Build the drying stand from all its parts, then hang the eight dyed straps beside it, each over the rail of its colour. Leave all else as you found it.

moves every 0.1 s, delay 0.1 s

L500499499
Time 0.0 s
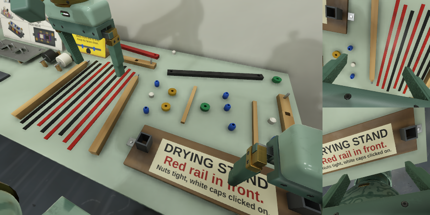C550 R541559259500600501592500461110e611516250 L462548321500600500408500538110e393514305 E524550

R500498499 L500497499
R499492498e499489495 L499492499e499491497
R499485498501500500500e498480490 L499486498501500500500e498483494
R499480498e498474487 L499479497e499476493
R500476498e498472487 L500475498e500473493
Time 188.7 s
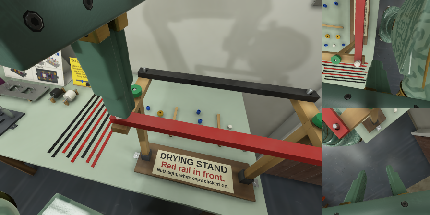C548 R590544267500600501558499581040e634516216 L490525272501600501469501405000e429491306 E519548

B501484526
B500493511
hold
hold
hold
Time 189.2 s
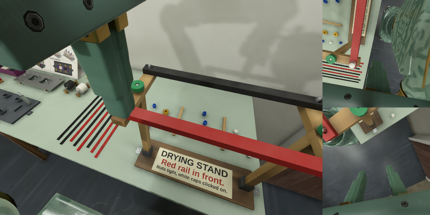C548 R590544267500600501558499581040e633516214 L490525272501600501469501405000e430491307 E519548

hold
R500512508500495502500
R499525516499490505496
R499535524499487507500
R499541529500484507500
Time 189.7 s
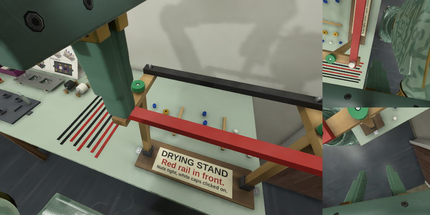C548 R590551272495600499550503587036e634519218 L490525272501600501469501405000e430491307 E519548

R499544531501483508500
R498545531501483508500
R496545530502484508500
R495545529503484507500e498512521
R495546528503484507500
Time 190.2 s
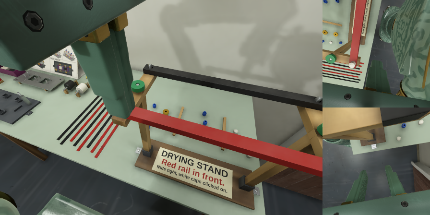C548 R588576288482598496520508598036e633527229 L490525272501600501469501405000e429491307 E519548

R493546527503485507500
R492547527503485507500
R491546527504486507500
R491547525504487506500
R491547522504488505500
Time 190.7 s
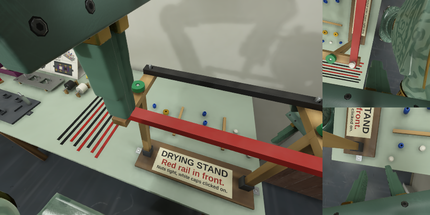C548 R584601303470595493491504600036e629539244 L490525272501600501469501405000e429491307 E519548

R493541516504491504500
R495532509503495503500
R498518504502498501500
hold
hold
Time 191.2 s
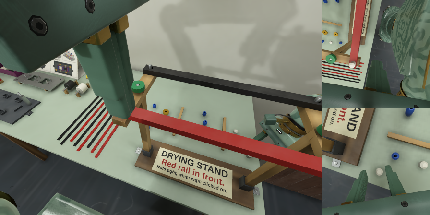C548 R581618310466594493479500598036e626546249 L490525272501600501469501405000e429491307 E519548

hold
hold
R502515501
R504530502500499499500
R502527501
R501516500
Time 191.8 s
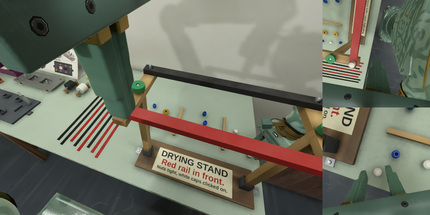C548 R582627310467594493478500598036e624551250 L490525272501600501469501405000e429491307 E519548

R500508499
R499504499
hold
hold
R500499500500500500464
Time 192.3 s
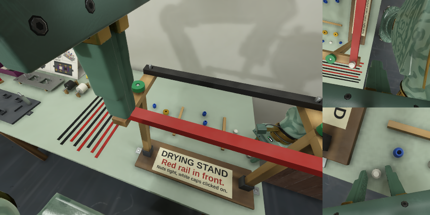C548 R582630310467594493478500598036e623552251 L490525272501600501469501405000e429491307 E519548

hold
hold
hold
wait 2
E492499
E469497
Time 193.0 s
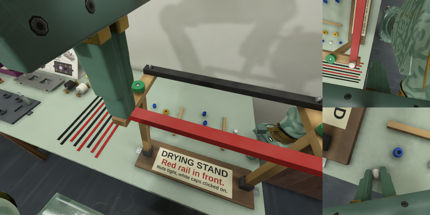C548 R582630311467594493478500597017e623552252 L490525272501600501470501405000e429491307 E518548

E437493
E404490
E382488
E375487
E384488
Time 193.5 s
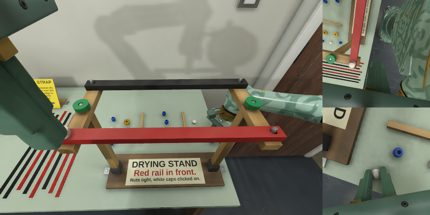C545 R534631339474594478434500575017e599553306 L471527262500600501518501402000e401492264 E490545

E409490
E444494
hold
hold
hold
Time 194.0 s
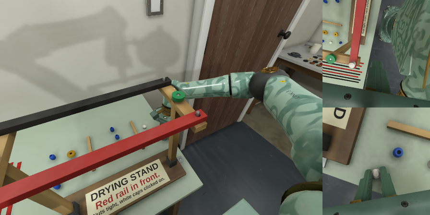C543 R498632344483594471414500551017e569554333 L462527250500600501549501413000e395493230 E472543

hold
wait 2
R500484501
R499468501500499501500
R497457502500497501500
R495452503500495500500e498473504
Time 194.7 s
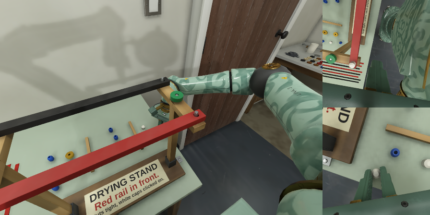C543 R497623344482594471413499550017e571548334 L462527250500600501549501413000e395493230 E471543

R494449503500494500500
R494449503500493500500
R495449502501492500500
R495449501501492501500
R495449500501492501500
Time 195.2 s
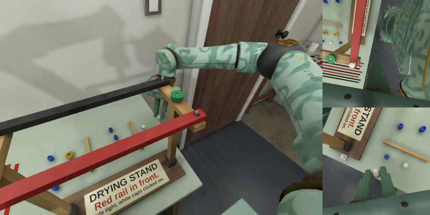C543 R494594345485594471408497538017e569533334 L462527250500600501549501413000e396492229 E471543

R495449499501493500500
R495449498501493500500
R496449497501492501500
R497449495501492501500
R498450492501492500500
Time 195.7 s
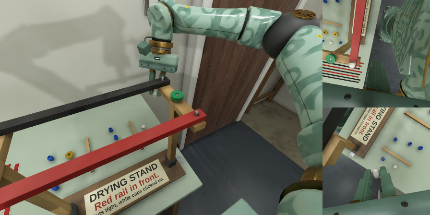C543 R492566344488595471403495524017e564519333 L462527250500600501549501413000e396492230 E471543

R500451487500492500500
R502453482500491500500
R508460474499490498500
R513469467498489497500
R513486470497491497500
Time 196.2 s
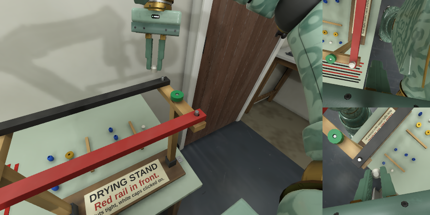C543 R494541334494595469400496507017e564506328 L462527250500600501549501413000e396492230 E471543

R511501478497494497500
R506505488498497498500
R502502496
hold
hold
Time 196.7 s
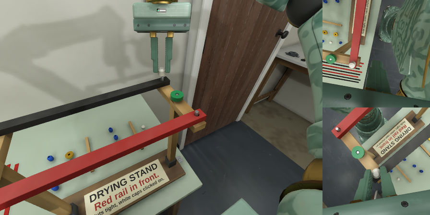C543 R498540326500594466400500499017e566506327 L462527250500600501549501413000e396492229 E471543

R501504505
R502508510
R502507507
R501504502
R500504499
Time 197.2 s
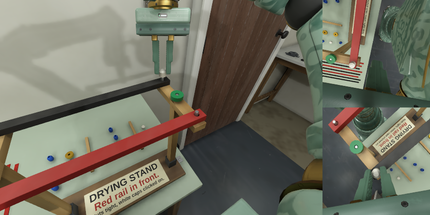C543 R498543329500594466400500499017e566507328 L462527250500600501549501413000e396492229 E471543

R500504499
R500504500
R500504500
hold
hold
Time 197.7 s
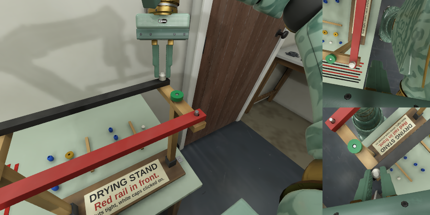C543 R498545329500594466400499499017e566508329 L462527250500600501549501413000e396492229 E471543

R500500499500500501510
R500500499500500501507
R501499500501500500500
R500497500507500500500
R500495499512500500500
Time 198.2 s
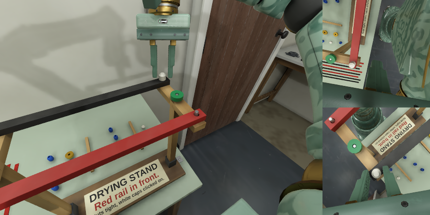C543 R498545329499596470400499499027e567508328 L462527250500600501549501413000e396492229 E471543

R500494499515500499500
R500494500515500499500
R500495500515500500500e504488493
R501495500514500500500
R501496500509500500500
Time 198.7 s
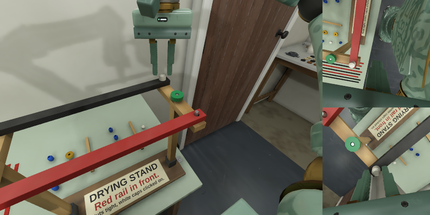C543 R498542329499600498400499499024e569502325 L462527250500600501549501413000e395493230 E471543

hold
hold
R500500499500500500476
hold
R500499499
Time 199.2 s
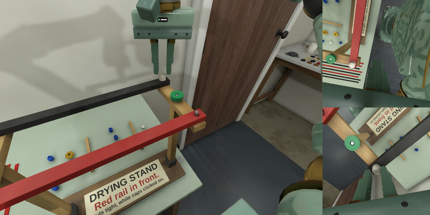C543 R498542329499600501400499499000e569502325 L462527250500600501549501413000e395493230 E471543

hold
R500500500
R500503500
R500505499
R500506500
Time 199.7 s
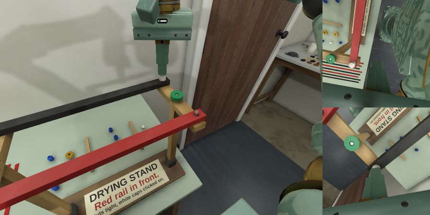C543 R498543329499600501400499499000e569502325 L462527250500600501549501413000e395493230 E471543

R500507500
R500509501
R501511501
R501513500
R501513500
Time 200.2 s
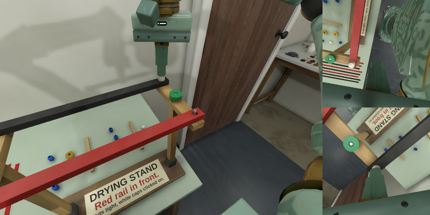C543 R497544330498600502400498499000e569503326 L462527250500600501549501413000e395493230 E471543

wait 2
R502513499
hold
R502512499
R503505498
R503496498
R503490505497502499500
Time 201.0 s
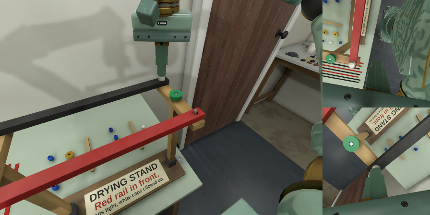C543 R498543330499600501400499499000e569502325 L462527250500600501549501413000e395492229 E471543

R501489515497504500500
R498506526496506501500
R495526533494508501500
R491540532494509501500
R487545525494509501536
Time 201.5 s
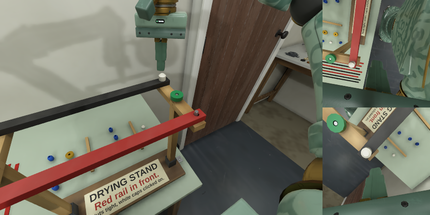C543 R496551343498600491401499512000e565508328 L462527250500600501549501413000e395492229 E471543

R485546519494509501500
R484548515494509502500
R483549513495509502500
R483550512495509502500
R483550510495509502500
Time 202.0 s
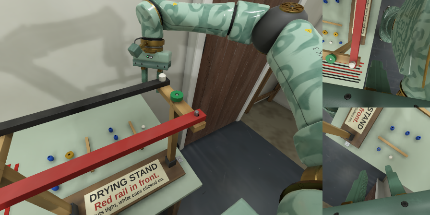C543 R487577352494598480404499528036e557524334 L462527250500600501549501413000e396492229 E471543

R483550509495510502500
R483550508495510503500
R484551507495510503500
R485551506496509503500
R486549505497509503500
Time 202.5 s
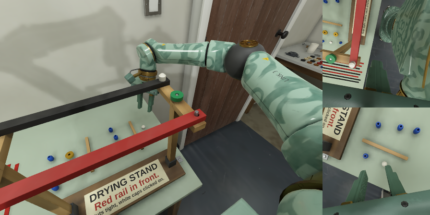C543 R478605357486595472411500545036e547542336 L462527250500600501549501413000e396492229 E471543

R489543503498507502500
R493534501499504501500
R497518501
hold
hold
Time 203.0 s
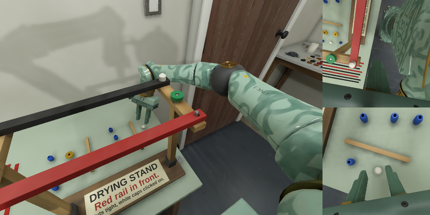C543 R475620358482594471414500551036e543551334 L462527250500600501549501413000e396492229 E471543

R500500499
R500502499
R500514500501500500500
R501526501
R501525500
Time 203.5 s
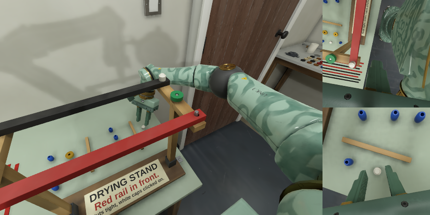C543 R475626358482594472414499551036e542555334 L462527250500600501549501413000e395493230 E471543

R500516500
R500508500
R500504499
hold
hold
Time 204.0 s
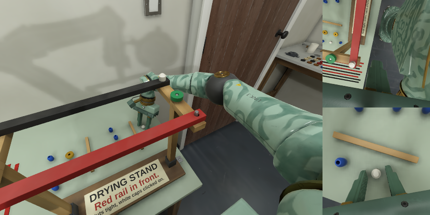C543 R475631358482594472414499551036e540558333 L462527250500600501549501413000e396492229 E471543

hold
R500500500500500500464
hold
hold
R501499500
hold
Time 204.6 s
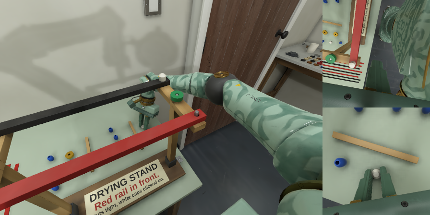C543 R475631358482594472414499551017e540558333 L462527250500600501549501413000e396492230 E471543

hold
hold
R500484498
R500466497500498500500
R500454497500495501500
R500450494500493501500
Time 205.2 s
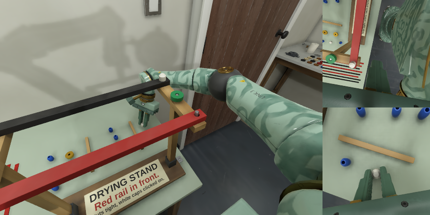C543 R475622358483594472413499549017e543551335 L462527250500600501549501413000e395492230 E471543

R501448492500492501500
R502447490499491501500
R502447488499490501500
R502448487500490501500
R503448486500490502500
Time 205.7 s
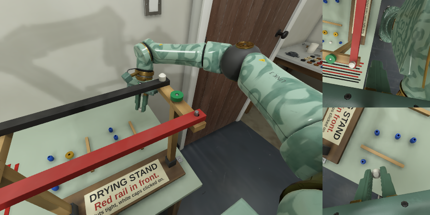C543 R476593353485594469406496534017e548535336 L462527250500600501549501413000e395493230 E471543

R504449484500490502500
R505450483501490502500
R506450482501490502500
R507450480501490501500
R509452478501490501500
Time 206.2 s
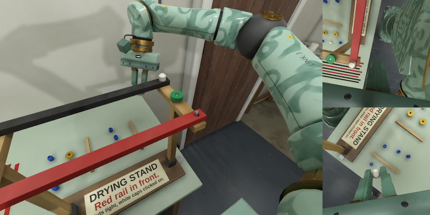C543 R479565344487594469402492516017e553520334 L462527250500600501549501413000e395493230 E471543

R511454475501489501500
R513457472501489501500
R517462468500488500500
R522467465500487499500
R527475462500486499500e521482489
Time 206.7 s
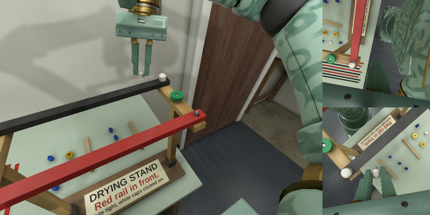C543 R487542328493595469401490494017e560508329 L462527250500600501549501413000e395493230 E471543

R531484459499485498500e523487490
R535491458499484496500e520492492
R536496459499483495500
R537501460499484495500
R536505462499485496500
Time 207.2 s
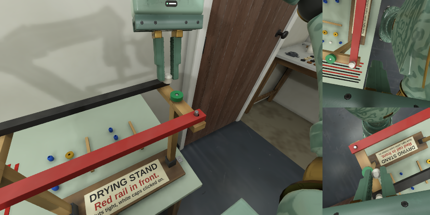C543 R505536307507595470406496466017e572503325 L462527250500600501549501413000e395493230 E471543

R529510470499488496500
R520513480500492497500
R509509490499496499500
R502503497
hold
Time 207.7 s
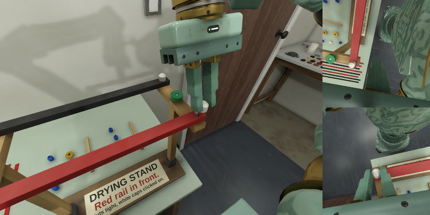C543 R517541296516594471413500451017e577506325 L462527250500600501549501413000e395493230 E471543

R500500500
R500501501
R498504505501500500500
R495507508502499501500
R496506506
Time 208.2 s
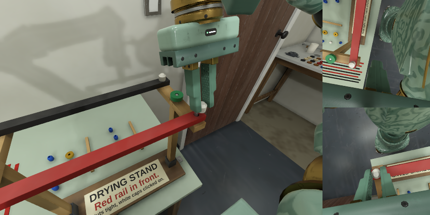C543 R516543298516595472413500451017e576506325 L462527250500600501549501413000e395493230 E471543

R499505502
R500504500
R501504499
R500504499
R500504499
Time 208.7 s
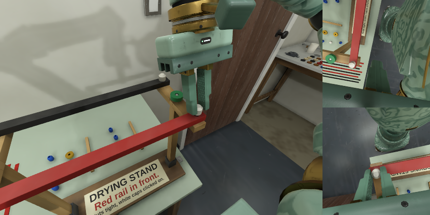C543 R515545298515595472413500450017e576508326 L462527250500600501549501413000e395493230 E471543

hold
hold
hold
R500499500500500500510
R500500500500500500507
hold
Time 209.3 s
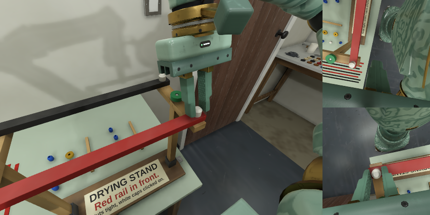C543 R515546298515595472413500450027e576508326 L462527250500600501549501413000e395493230 E471543

hold
R500498500503500502500
R500496500508501505500
R500495500512501506500
R500494500513500507500
